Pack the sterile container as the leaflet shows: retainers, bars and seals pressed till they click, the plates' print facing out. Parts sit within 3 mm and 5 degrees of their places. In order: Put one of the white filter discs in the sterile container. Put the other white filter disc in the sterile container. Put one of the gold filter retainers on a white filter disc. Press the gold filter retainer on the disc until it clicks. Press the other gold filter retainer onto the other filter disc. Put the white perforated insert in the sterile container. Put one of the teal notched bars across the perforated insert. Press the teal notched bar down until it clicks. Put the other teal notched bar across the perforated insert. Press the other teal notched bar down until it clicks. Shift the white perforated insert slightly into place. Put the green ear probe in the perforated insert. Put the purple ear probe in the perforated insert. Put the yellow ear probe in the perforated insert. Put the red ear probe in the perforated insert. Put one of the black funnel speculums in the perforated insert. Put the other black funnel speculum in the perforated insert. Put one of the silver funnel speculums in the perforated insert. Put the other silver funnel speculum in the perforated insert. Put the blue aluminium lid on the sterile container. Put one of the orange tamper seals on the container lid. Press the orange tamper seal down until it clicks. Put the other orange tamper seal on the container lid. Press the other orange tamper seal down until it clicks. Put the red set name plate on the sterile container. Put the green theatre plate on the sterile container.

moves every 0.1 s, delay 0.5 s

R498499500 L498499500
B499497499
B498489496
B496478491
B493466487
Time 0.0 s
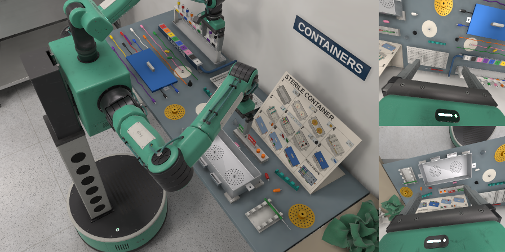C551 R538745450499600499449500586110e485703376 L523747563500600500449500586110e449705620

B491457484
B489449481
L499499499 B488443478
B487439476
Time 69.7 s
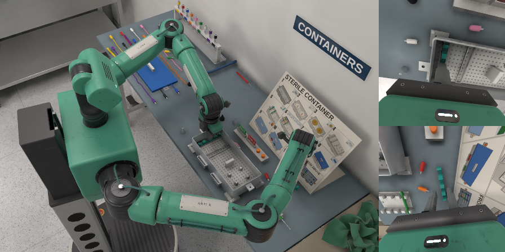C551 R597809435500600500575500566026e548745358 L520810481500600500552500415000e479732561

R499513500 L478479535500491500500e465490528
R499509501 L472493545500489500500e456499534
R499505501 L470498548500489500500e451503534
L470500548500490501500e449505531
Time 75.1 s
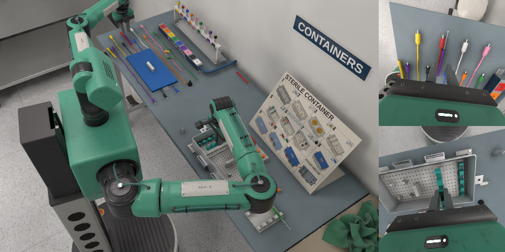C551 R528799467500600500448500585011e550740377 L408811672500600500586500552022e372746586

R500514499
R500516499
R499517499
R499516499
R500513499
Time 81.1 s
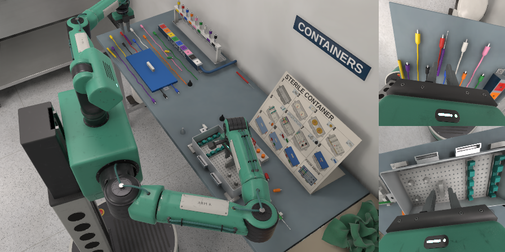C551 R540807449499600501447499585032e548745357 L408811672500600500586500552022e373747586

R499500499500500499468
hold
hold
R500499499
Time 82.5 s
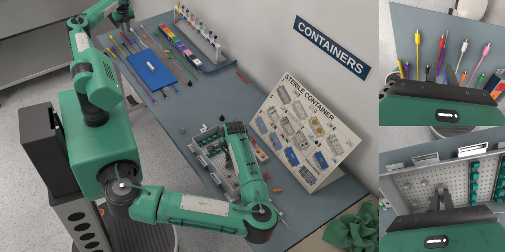C551 R539812449500600500448500585011e548747357 L408811672500600500586500552022e373747586

hold
R500497499
R500492499
R499486499
R499482498
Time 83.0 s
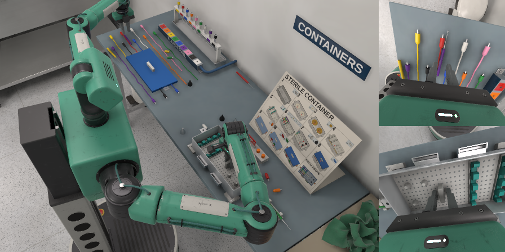C551 R539812449500600500448500585028e548748357 L408811672500600500586500552022e373747586

R504480493500497500494
R512479485500491500500
R518483478500485500500e496490479
R521489473500479500500e494492477 Le503498501
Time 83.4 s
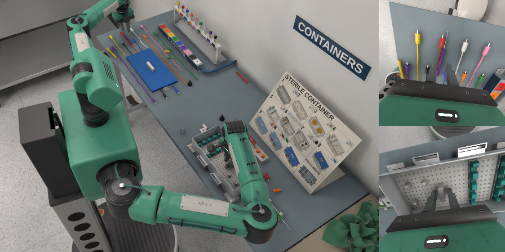C551 R539811449500600500448500585028e548747357 L408811672500600500586500552022e373747586

R521494472499475500500
R521497472499474500500
R522496473500474500500
R522499472500474500500
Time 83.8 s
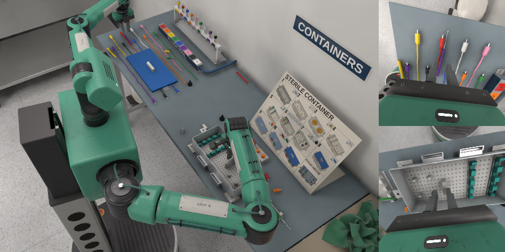C551 R541803446500600500443500582022e547743353 L408811673500600500586500552022e373747586

R522499472500474500500
R522500473499474499500
R522500473499474499500
R522501473500474500500e492497484
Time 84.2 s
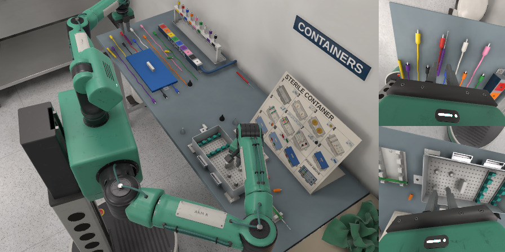C551 R550799435500600500418500558022e544741342 L408811672500600500586500552022e373746586

R522502472500474500500e492498484
R522503472500474500500
R521505473500474500500
R521510474500474499500
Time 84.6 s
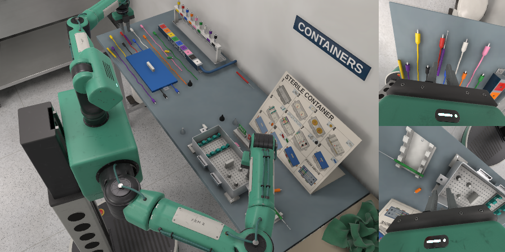C551 R560799424500600500403500523022e541742333 L408811672500600500586500552022e373746586

R518514477499477499500
R513519483499482500500
R507517490500489500500
R503508495500495499500
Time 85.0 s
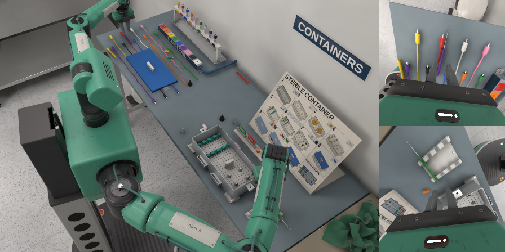C551 R570800412499600500401499484022e537742325 L408811672500600500586500552022e373746586

hold
hold
hold
R499506500
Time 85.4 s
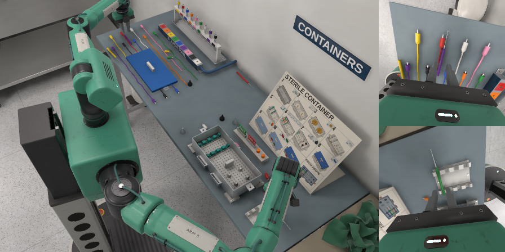C551 R577806403499600500412499453022e534745321 L408811672500600500586500552022e373746586

R498513501
R498517501500499500500
R499518501e503504505
R499516500
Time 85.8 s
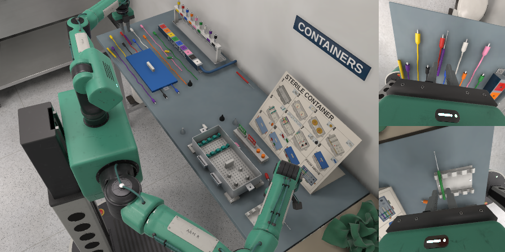C551 R578808402500600500414500449022e534746321 L408811672500600500586500552022e373746586

R499513499501500500500
R499509499
R500505499
R500502499
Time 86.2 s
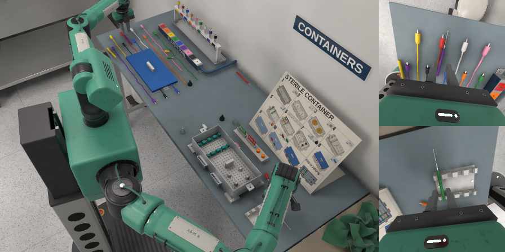C551 R578813403500600500414500448022e534748322 L408811672500600500586500552022e373746586

hold
hold
R499499499500500500478
hold
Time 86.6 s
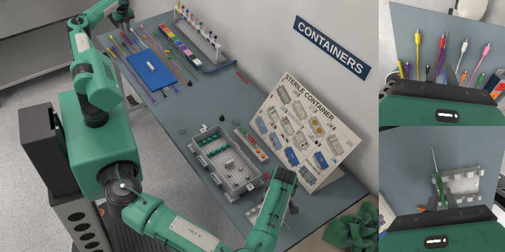C551 R578819403500600500415500448022e535749322 L408811672500600500586500552022e373747586

hold
hold
R500498499
R500491499
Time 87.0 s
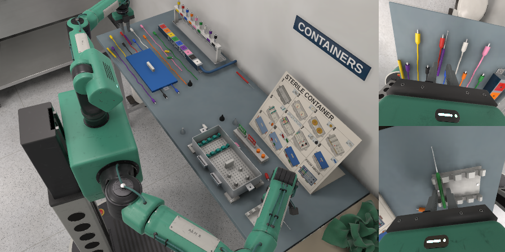C551 R578820403500600500415500448022e535749322 L408811672500600500586500552022e373747586

R499482499
R497469501
R494459506
R486459518e506484510
R477469529e510485518
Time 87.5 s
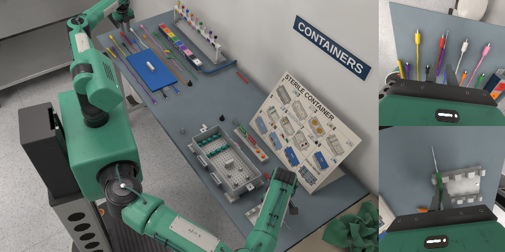C551 R578820403500600500415500448008e535749322 L408811672500600500586500552022e373747586

R472483538
R469494542
R468498543
R468500543e515499536
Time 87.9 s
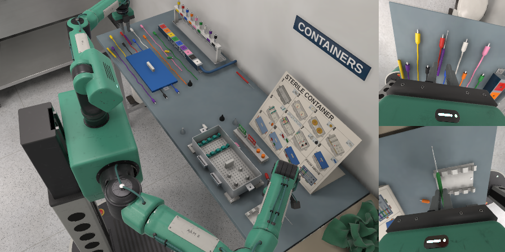C551 R577808404500600500415500448008e535746322 L408811672500600500586500552022e373747586

R467500543e514497539
R467499544
R467499543
R468498544501499500500
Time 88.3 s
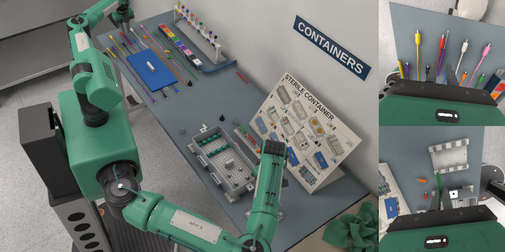C551 R568799417500600500415500448008e540742331 L408811672500600500586500552022e373747586

R467500543e508501545
R467500543e506500547
R467501543e503498550
R468502542
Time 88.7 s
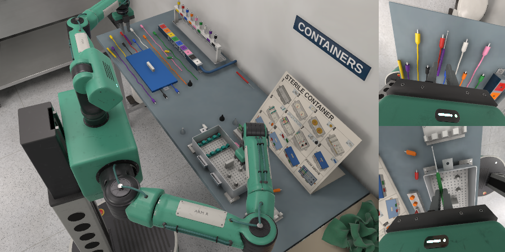C551 R552799439500600499415500448008e546741347 L408811672500600500586500552022e373747586

R473503535
R480503526
R489504513
hold
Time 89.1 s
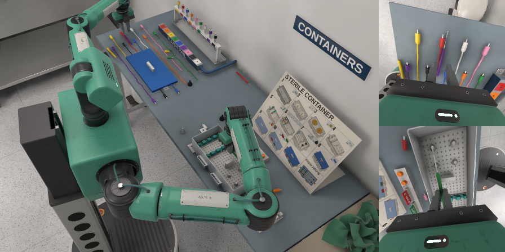C551 R539799458500600500415500447008e549741366 L408811672500600500586500552022e373746586

hold
hold
R498506499 Le505491502
R497513500500501500500
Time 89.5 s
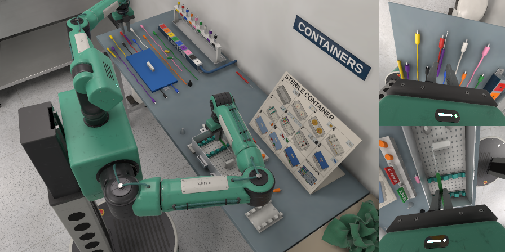C551 R529800473500600499415500447008e549742384 L408811673500600500586500552022e372747586

R498517500
R499519499
R500516499501500500500
R500513498
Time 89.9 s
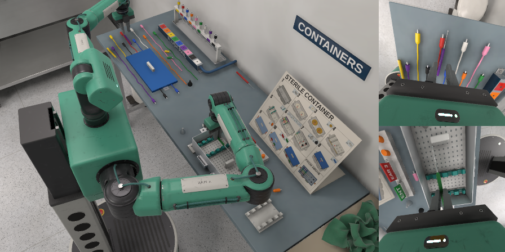C551 R527801475500600500415500447008e549742385 L408811672500600500586500552022e372747586

R499509498
R499505499
hold
hold
